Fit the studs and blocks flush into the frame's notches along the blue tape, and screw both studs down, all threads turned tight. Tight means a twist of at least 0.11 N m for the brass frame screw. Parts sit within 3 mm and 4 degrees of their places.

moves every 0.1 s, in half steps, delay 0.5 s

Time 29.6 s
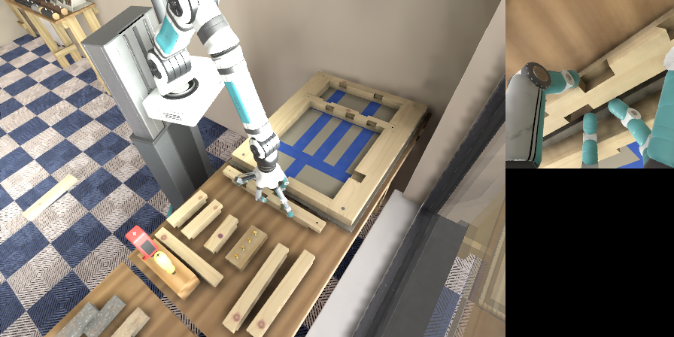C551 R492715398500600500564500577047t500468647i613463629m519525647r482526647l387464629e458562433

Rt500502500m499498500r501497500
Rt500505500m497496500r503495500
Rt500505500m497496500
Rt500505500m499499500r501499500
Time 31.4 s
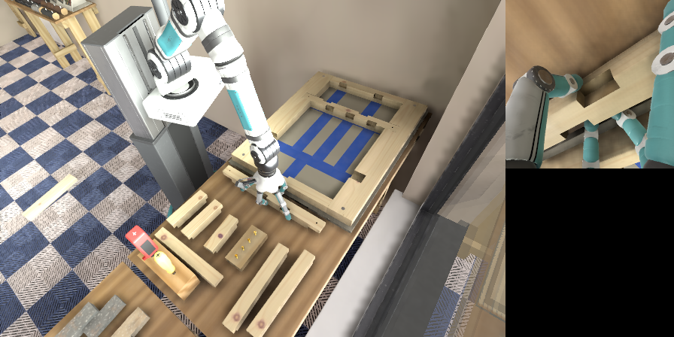C551 R491720397500600500564500577035t500474646i601467639m513522646r487522646l399467639e460565430

R499498502i495502503m495480491r507480490
hold
hold
R497484501
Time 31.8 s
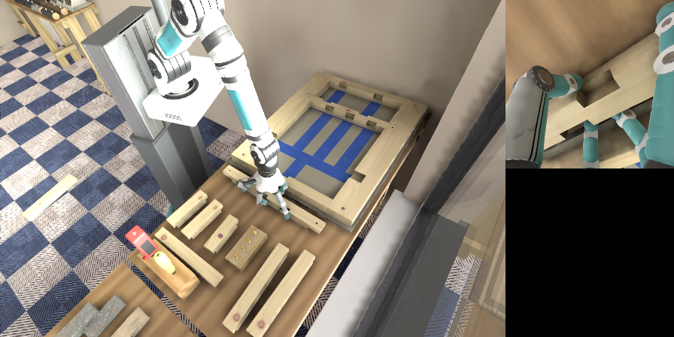C551 R491720397500600500564500577035t500474646i596469642m513522646r486522646l407470643e460566430

R497468501i498501501m496480490r506479490
R498444499
R501426503500502500500
R510432512500514500500
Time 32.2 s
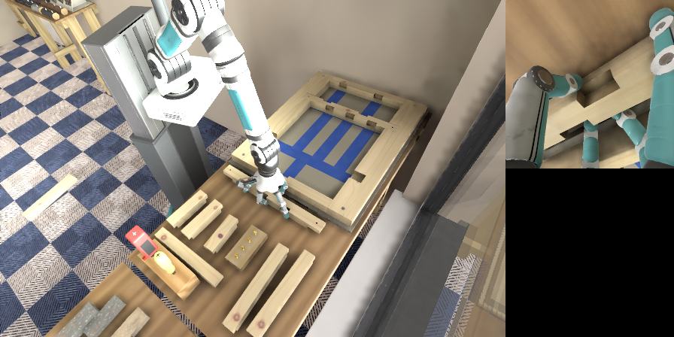C551 R492720398500600500564500577035t500474646i592469644m513522646r486522646l410470645e460566430

R519454522500528500500m497479491r505479490
R521474523500536500500
R518486520500538500500
R515490518500538500500
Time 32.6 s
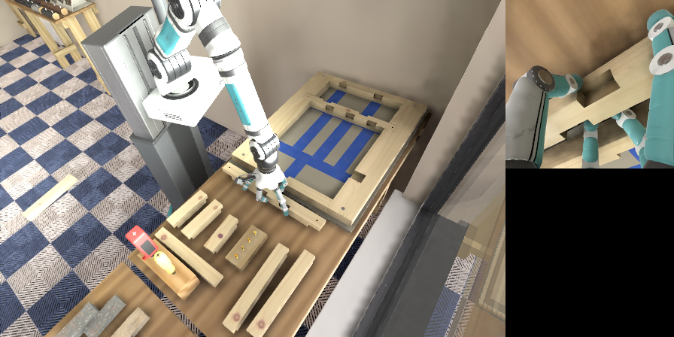C551 R491713398500600500564500577035t500474646i591469645m513522646r486521646l410470645e458561433

R513492518501538498500
R512492515501538498500m498479491r504479491
R513494516500538500500
R513494516500538500500
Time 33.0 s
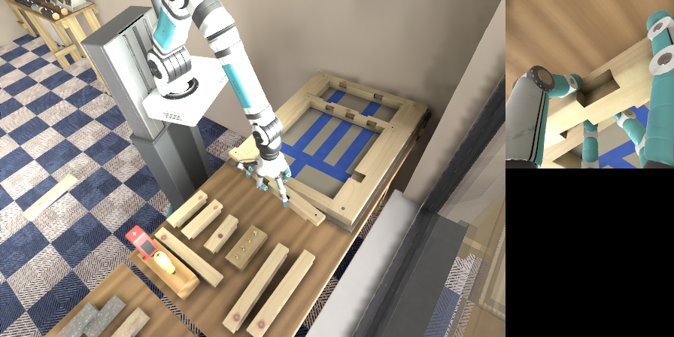C551 R495703401500600499576500565035t500474646i590469645m514522646r486521646l410470645e455555440

R513494516502538501500
R513492516502538501500m499479491r503479490
R513494516501538498500
R514494514499538497500
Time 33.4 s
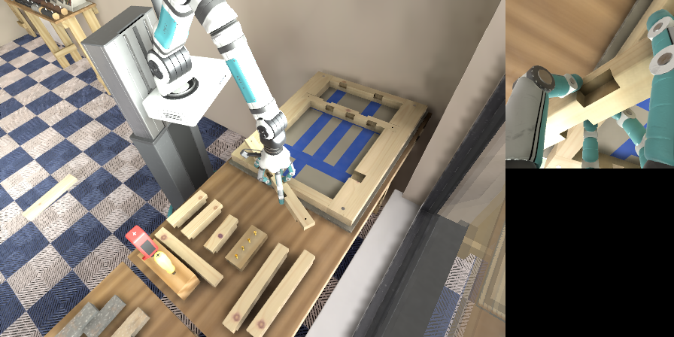C551 R498702405500600500591500540035t500474646i590469645m514521646r486521646l410470645e455554442

R513494516500538500500
R513494516500538500500
R513494516500538500500m500479491r502479490
R513494516500538500500
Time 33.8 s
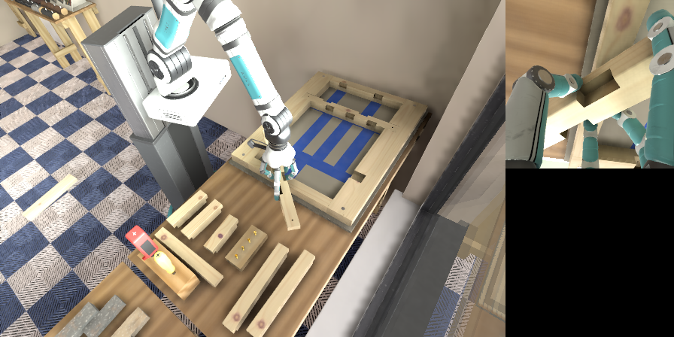C551 R502701408499600500599501513035t500474646i590469645m514521646r486521647l410470645e457554444

R513494516500538500500
R513496516501538498500
R513496516501538498500
R513496516500538500500m501479491r501480491
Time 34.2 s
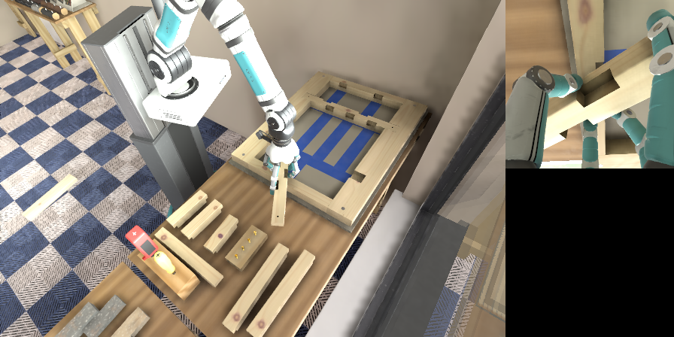C551 R505700411500600500599500484035t500473646i590469645m514521646r486521647l410470645e458554446

R513496516500538500500
R513496516500538500500
R513496516500538500500
R513496516500538500500
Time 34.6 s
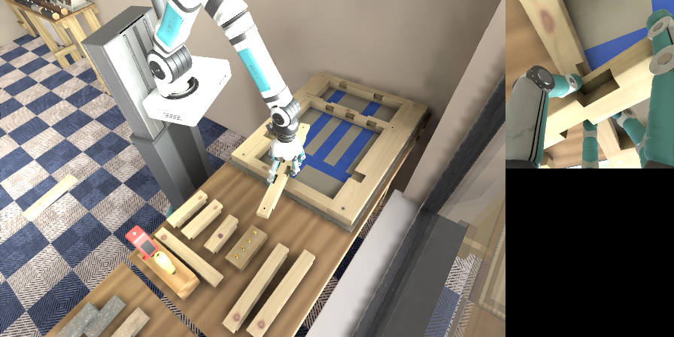C551 R508700415500600500590500456035t500473646i590469645m514521646r486521646l410470645e459554448

R513496516501538498500t500524486m502479491r500479491
R513496516501538498500
R513496516500538500500
R513496516500538500500
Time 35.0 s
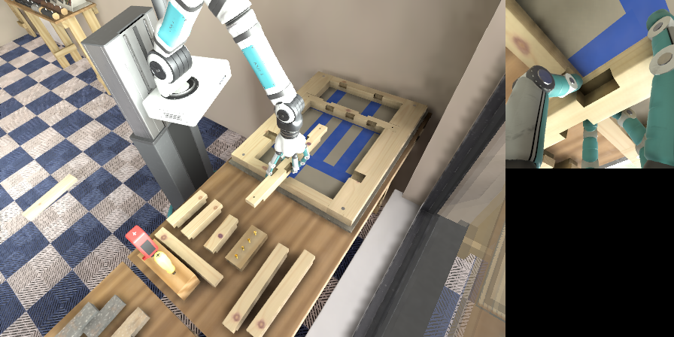C551 R512700418500600500574500433035t500473646i590469645m514521646r486521646l410470645e461554450

R513496516500538500500m503479492
R513496516503538499500
R513496516501538498500
R514496514500538500500
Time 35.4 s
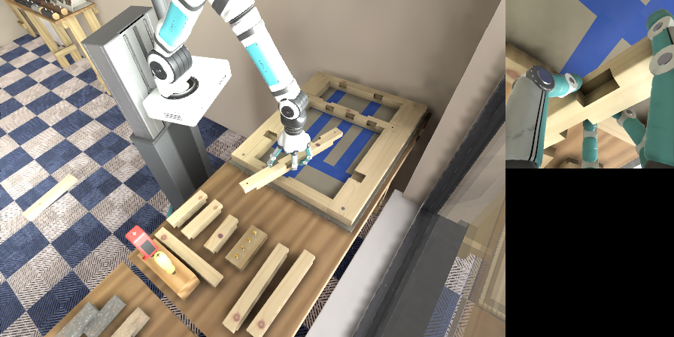C551 R515699422500600500552500414035t500473646i590469645m514521646r486521646l410470645e462555451

R514496514500538500500
R513498516500538500500m504479492r499480491
R512498515500538500500
R512498515501538498500
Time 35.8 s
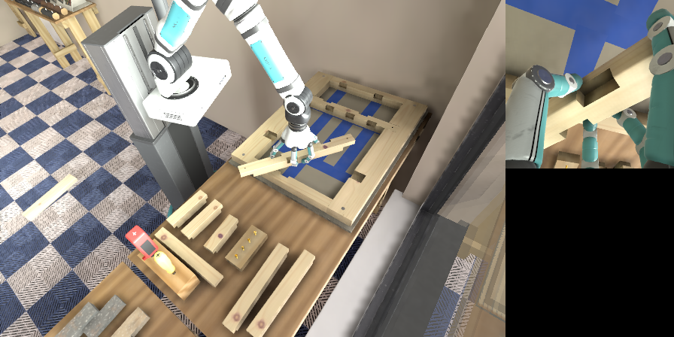C551 R518699425500600500529500404035t500473646i590469645m514521646r486521646l410470645e464555453

R513498516501538498500
R513498516500538500500
R513498516500538500500
R513500516500538500500m505479492r498480492
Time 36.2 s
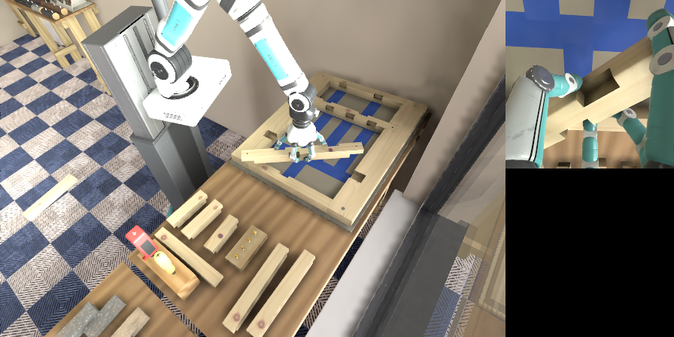C551 R522699428500600500496500400035t500473646i590469644m515521646r486521646l410470645e465556455

R515502516502536501500
R518506520503534499500
R520510520501530498500
R513516516498518499500
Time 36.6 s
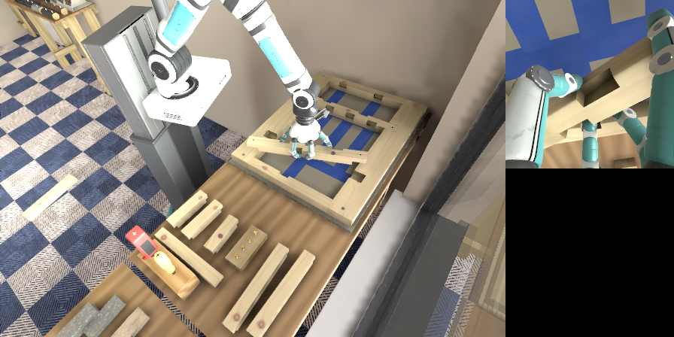C551 R525700432500600500468500405035t500473646i590468644m515521646r486521646l410470645e467556456

R504520508500506500500
R499512502
hold
hold
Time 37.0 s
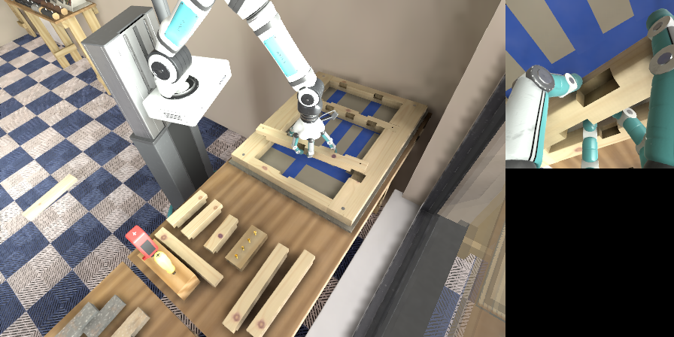C551 R529701436500600500444500417036t500473646i590468644m515521646r485521646l410470645e470558457

hold
Ri499503501r497479492
hold
R497498497
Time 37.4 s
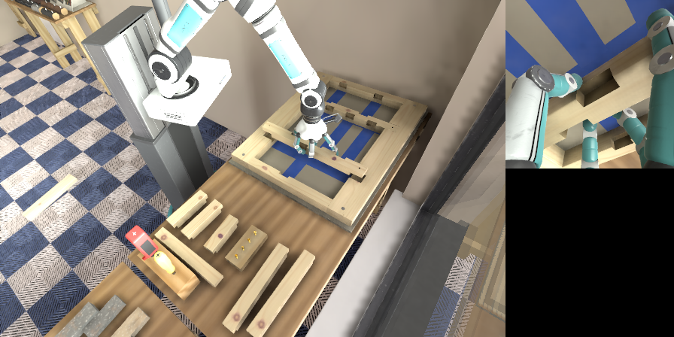C551 R531705438500600500437500422036t500473646i590468644m515521646r485521646l410470645e473561458

hold
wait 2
R498502499
R499506497498498499500
R499506497
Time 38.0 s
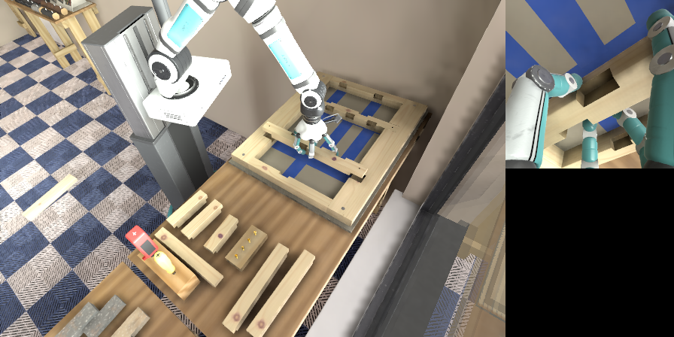C551 R531705438500600500437500422036t500473646i590469645m515521646r485521646l410470645e473561458

R498504499
R498508499
R498512499
R496516499
R496516499
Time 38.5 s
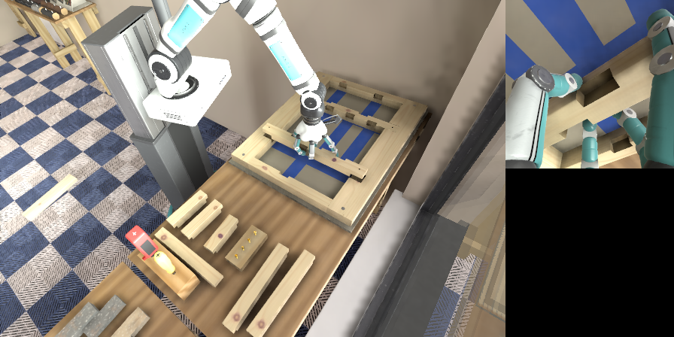C551 R531706438500600499438500422036t500473646i590469645m515521646r485521646l410470645e474561458

R498512499
R500506500m506480493r496479492
R499502502
R497500501
